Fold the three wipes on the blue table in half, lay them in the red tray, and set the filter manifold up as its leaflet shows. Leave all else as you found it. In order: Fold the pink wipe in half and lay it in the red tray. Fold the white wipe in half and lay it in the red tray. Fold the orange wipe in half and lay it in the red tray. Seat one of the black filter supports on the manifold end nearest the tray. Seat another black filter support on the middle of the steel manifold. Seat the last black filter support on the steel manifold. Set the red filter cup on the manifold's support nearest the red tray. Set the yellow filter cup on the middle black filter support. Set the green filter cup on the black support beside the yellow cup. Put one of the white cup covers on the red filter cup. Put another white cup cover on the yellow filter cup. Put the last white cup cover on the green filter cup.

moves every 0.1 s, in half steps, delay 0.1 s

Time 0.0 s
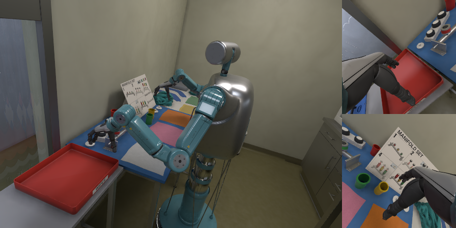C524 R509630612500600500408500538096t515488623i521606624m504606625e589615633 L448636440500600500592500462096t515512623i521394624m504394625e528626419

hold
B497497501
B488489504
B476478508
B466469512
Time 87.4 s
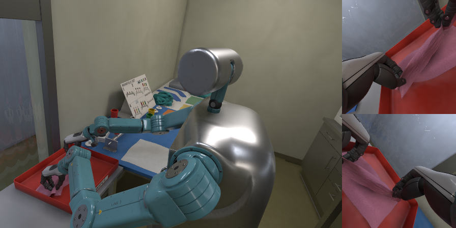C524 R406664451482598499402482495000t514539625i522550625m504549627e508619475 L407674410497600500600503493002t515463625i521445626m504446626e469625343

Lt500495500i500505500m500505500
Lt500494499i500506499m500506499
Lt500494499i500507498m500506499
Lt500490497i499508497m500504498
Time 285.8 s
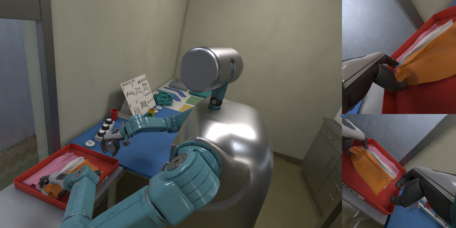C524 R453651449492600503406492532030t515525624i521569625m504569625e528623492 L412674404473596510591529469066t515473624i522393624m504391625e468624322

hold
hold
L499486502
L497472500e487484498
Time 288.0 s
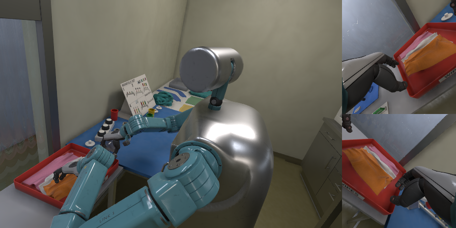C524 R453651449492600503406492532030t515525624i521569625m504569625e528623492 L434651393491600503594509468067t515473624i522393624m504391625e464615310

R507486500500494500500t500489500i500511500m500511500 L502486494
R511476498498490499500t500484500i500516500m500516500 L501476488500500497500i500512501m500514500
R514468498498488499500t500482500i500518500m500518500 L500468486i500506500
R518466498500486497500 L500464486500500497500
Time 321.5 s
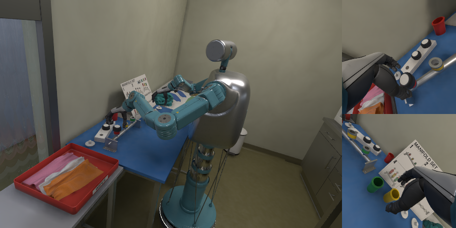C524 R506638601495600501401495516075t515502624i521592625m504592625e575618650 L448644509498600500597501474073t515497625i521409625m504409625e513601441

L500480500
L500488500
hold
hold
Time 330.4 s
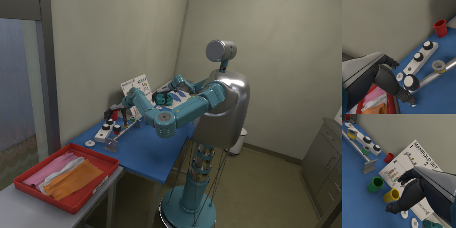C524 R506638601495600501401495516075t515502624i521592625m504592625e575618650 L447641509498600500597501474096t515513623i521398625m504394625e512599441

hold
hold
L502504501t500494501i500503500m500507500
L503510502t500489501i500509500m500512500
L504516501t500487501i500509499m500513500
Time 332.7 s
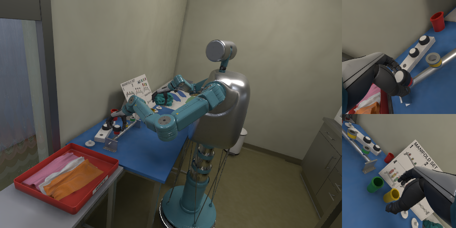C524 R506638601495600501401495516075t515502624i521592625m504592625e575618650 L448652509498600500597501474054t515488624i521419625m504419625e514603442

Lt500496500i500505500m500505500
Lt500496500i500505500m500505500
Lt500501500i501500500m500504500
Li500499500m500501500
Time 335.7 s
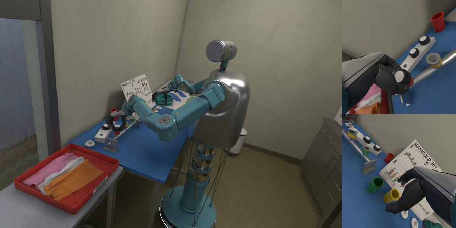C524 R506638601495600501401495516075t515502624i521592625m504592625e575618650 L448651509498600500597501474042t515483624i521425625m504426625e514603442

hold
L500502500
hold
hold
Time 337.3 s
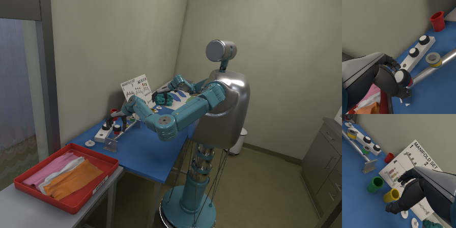C524 R505638601495600501401495516075t515502624i521592625m504592625e575618650 L448652509498600500597501474075t515498625i522408625m504408625e514603442

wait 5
L500498500
hold
hold
hold
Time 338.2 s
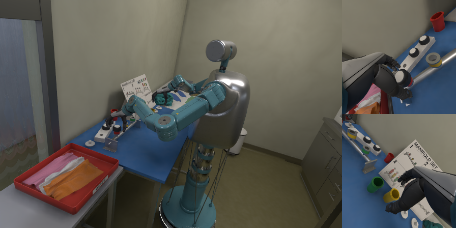C524 R506638601495600501401495516075t515502624i521592625m504592625e575618650 L448651509498600500597501474075t515498625i522408625m504408625e514603442

L500490500
L500476500
L500466500
L500466500
L497468500
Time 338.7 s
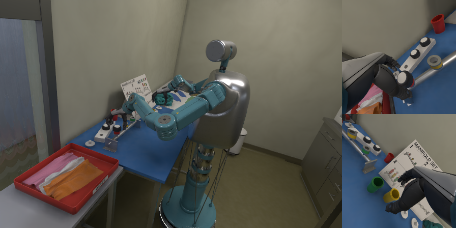C524 R506638601495600501401495516075t515502624i521592625m504592625e575618650 L448646509498600500597502474075t515498625i522408625m504408625e513601441

L499474502
L494482505
L487490511500502500500
L475494521
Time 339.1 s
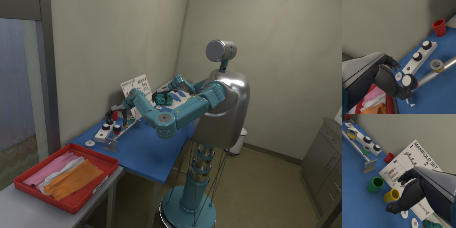C524 R506638601495600501401495516075t515502624i521592625m504592625e575618650 L447642510498600500597502474075t515498625i522408625m504408625e511600443

L465496532502504501500
L457496540
L454500544
L456500545500502500500
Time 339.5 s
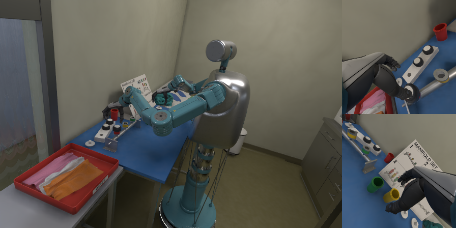C524 R506638601495600501401495516075t515502624i521592625m504592625e575618650 L439641517498600500596502472075t515498625i522408625m504408625e506602452

L461502544
L463504545e477494550
L465510549
L468514548
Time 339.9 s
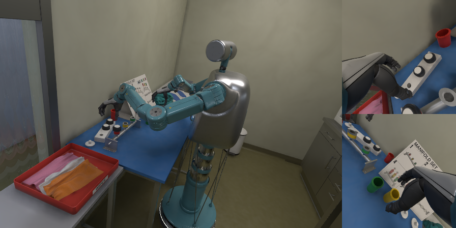C524 R506638601495600501401495516075t515502624i521592625m504592625e575618650 L431641526499600500596501471075t515498625i522408625m504408625e501601464

L474518543
L480518532
L484520523
L488526516
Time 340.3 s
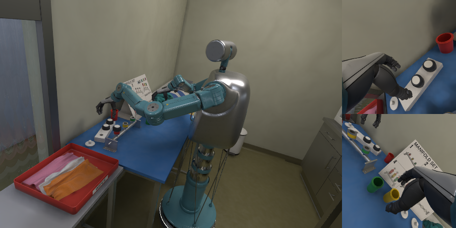C524 R505638601495600501401495516075t515502624i521592625m504592625e575618650 L426645534499600500596501471075t515498625i522408625m504408625e499602473

L492532511
L494536508
L495538504
L498538503
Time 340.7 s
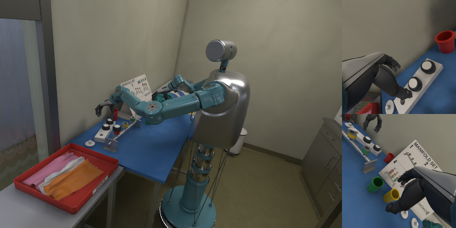C524 R505638601495600501401495516075t515502624i521592625m504592625e575618650 L424652536498600500596502471075t515498625i522408625m504408625e499604477

L498538503
L499534502
L499528502
L500516500
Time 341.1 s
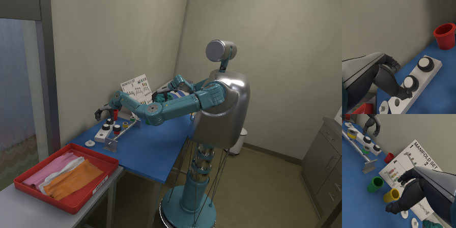C524 R505638601495600501401495516075t515502624i521592625m504592625e575618650 L424660537498600500596502471075t515498625i522408625m504408625e500607479

hold
hold
hold
hold
L502504501
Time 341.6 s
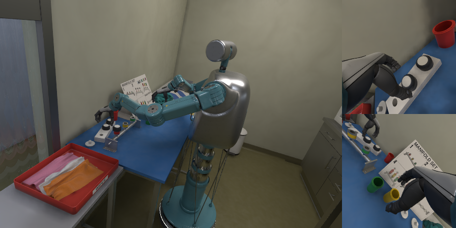C524 R506638601495600501401495516075t515502624i521592625m504592625e575618650 L424661537498600500596502471075t515498625i522408625m504408625e500607479

L503510500
L504514498
L504516498
L501518498
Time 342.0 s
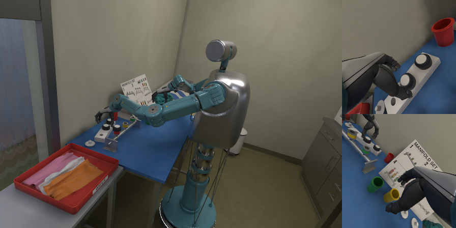C524 R506638601495600501401495516075t515502624i521592625m504592625e575618650 L424663537498600500596502471075t515498625i522408625m504408625e501608479

L501520498
L501520498
L502520501
L500516503
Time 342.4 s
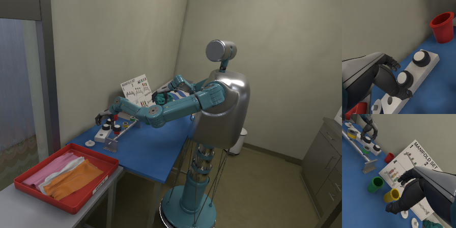C524 R506638601495600501401495516075t515502624i521592625m504592625e575618650 L425667536498600500596502471075t515498625i522408625m504408625e502610480

L500512500
hold
L500502500
hold
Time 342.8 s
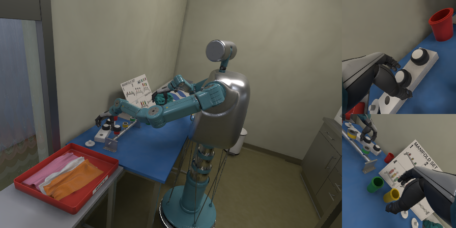C524 R506638601495600501401495516075t515502624i521592625m504592625e575618650 L425669537498600500596502471075t515498625i522408625m504408625e502610480

hold
Lt500496500i500506500m500505500
hold
Lt500496500m500505500
Lt500496500i500506500m500505500
Lt500496500m500505500
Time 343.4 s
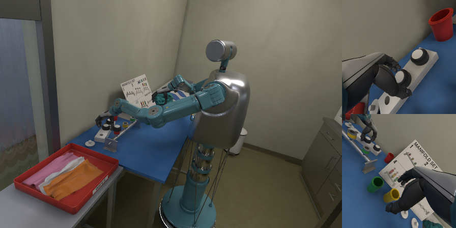C524 R506638601495600501401495516075t515502624i521592625m504592625e575618650 L425669537498600500596502471066t515494625i522414625m504413625e502611480

Lt500496500i500505500m500505500
Lt500496500i500505500m500505500
Lt500496500i500505500m500505500
Lt500496500i500505500m500505500
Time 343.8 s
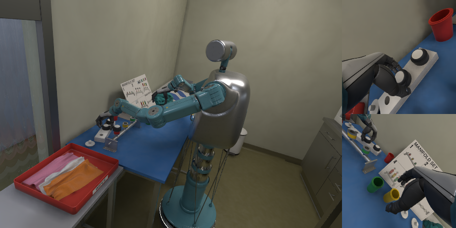C524 R506638601495600501401495516075t515502624i521592625m504592625e575618650 L425669537498600500596502471055t515490625i521421625m504420625e502611480

Lt500496500i500505500m500505500
Lt500496500i500505500m500505500
Lt500501500i500501500m500505500
Lt500501500i500499500m500505500
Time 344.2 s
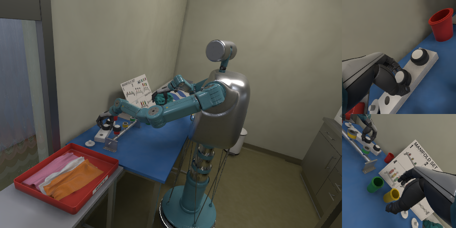C524 R506638601495600501401495516075t515502624i521592625m504592625e575618650 L425669537498600500596502471046t515487625i522425625m504426625e502610480

Lm500505500
Lt500494500i499504500m500501500
Lt501484498i499511498m500504498
Lt502474495i499516496m500507497
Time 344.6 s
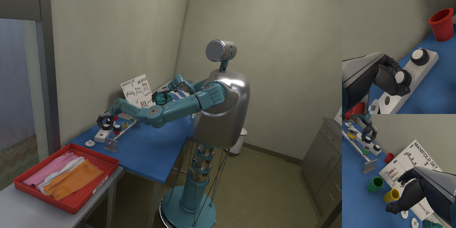C524 R505638601495600501401495516075t515502624i521592625m504592625e575618650 L424669537498600500596502471045t515487625i521426626m504428626e502610480

Lt502473494i500517496m501509497
Lt502472494i500518496m501510497
hold
hold
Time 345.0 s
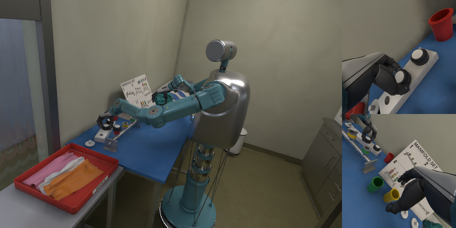C524 R506638601495600501401495516075t515502624i521592625m504592625e575618650 L425669537498600500596502471042t515485624i522427625m504429625e502611480

hold
Lt501480496i498513497m500508498
Lm500507498
hold
hold
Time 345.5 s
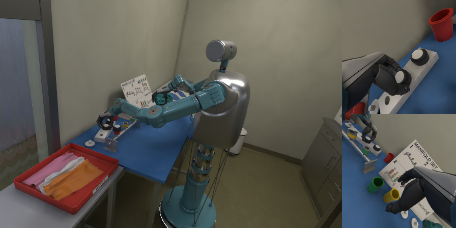C524 R505638601495600501401495516075t515502624i521592625m504592625e575618650 L425669537498600500596502471042t515485624i521427625m504429625e502611480

Lt502479496
Lt502476496i500515497m501509498
Lt502474494i500517496
Lt502472494i499518496m500510497
Lt501480496i499513497m500507498
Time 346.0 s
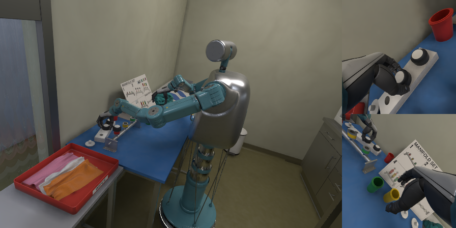C524 R505638601495600501401495516075t515502624i521592625m504592625e575618650 L425669537498600500596502471042t515485624i522427625m504429625e502611480

Lt501481497
hold
hold
L500494500
L500486500
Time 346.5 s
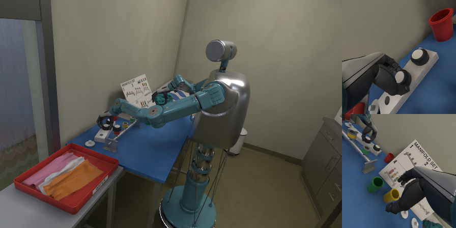C524 R505638601495600501401495516075t515502624i521592625m504592625e575618650 L425669537498600500596502471042t515485624i522427625m504429625e502610480

L500480500
L500478500
L500476500
L500472500t502477496i499514497m501508498
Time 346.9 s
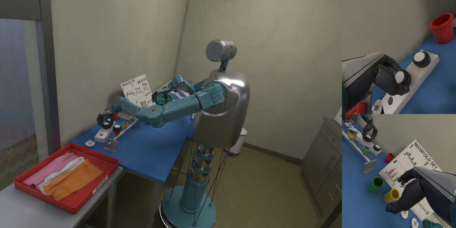C524 R505638601495600501401495516075t515502624i521592625m504592625e575618650 L424664537498600500596502471042t515485624i522427625m504429625e501609479

L500470500t502475495i499516496m501509497
L500468500t502472494i499518496
L500468500t502475495i499516496
L500464500t502480496i499512497m500507498e493482490
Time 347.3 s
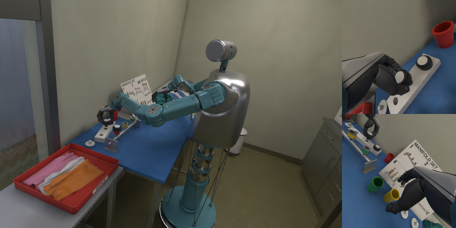C524 R505638601495600501401495516075t515502624i521592625m504592625e575618650 L425658537498600500596502471042t515485624i522427625m504429625e501607477

L503464500
L506464499
L513462499
L520462497t501479496i499513497
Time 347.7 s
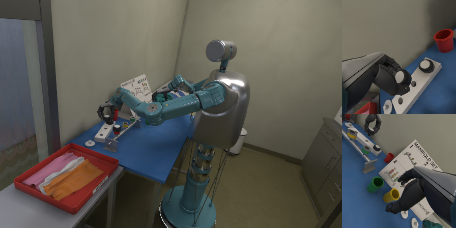C524 R505638601495600501401495516075t515502624i521592625m504592625e575618650 L426650537498600500596502471042t515485624i521427625m504429625e499604475

L525466496t501476496i499515497m500508498
L527470497t502473494i499517496m500509497
L528476495t502472494i499518496
L530482496t501479496i499513497m501507498
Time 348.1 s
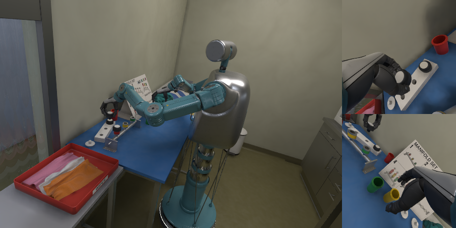C524 R505638601495600501401495516075t515502624i521592625m504592625e575618650 L431644536498600500596502471042t515485624i521427625m503429625e500603470

L533488494t501480497
L537488497
L538490495
L541492495
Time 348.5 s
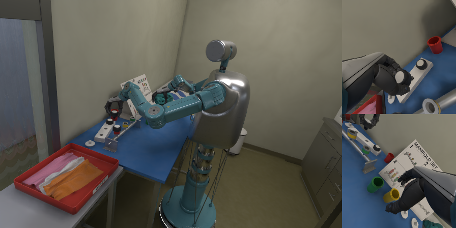C524 R506638601495600501401495516075t515502624i521592625m504592625e575618650 L440641535498600500596502471042t515486624i521427625m504429625e502604465

L539492493
L538494495
L535498496e507498480
L531500498
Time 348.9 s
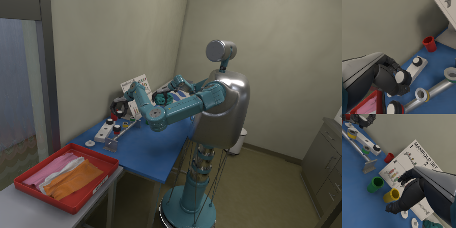C524 R505638601495600501401495516075t515502624i521592625m504592625e575618650 L448640534498600500596502471042t515486624i521427625m504429625e503605461

L528500495
L527504497
L524506497
L521508498
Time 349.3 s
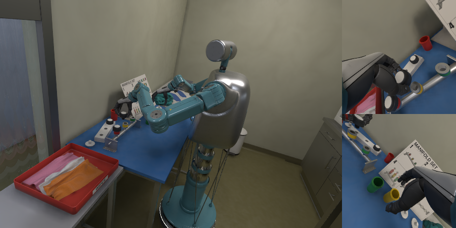C524 R506638601495600501401495516075t515502624i521592625m504592625e575618650 L452641533498600500596502471042t515486624i521427625m504429625e505605458

L520506497
L517506497
hold
hold
